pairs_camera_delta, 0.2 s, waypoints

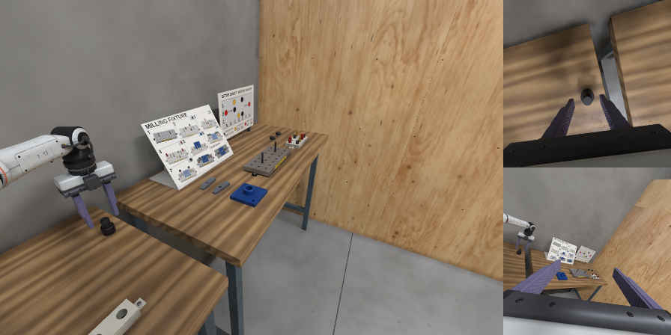R 255 -51 103, -34 -38 86, 84 -53 10, 128. L -463 154 675, 0 88 47, 59 -38 72, 62. Base. Head 28 28. Camera 1398, 0 -88 -47

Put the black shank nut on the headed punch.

R: position x=+0 y=+0 z=+0 | L: position x=+0 y=+20 z=+11 rotation rx=+0.1 ry=+0.0 rz=+0.0 | base forward=+0 left=+0 turn_left=+0.0
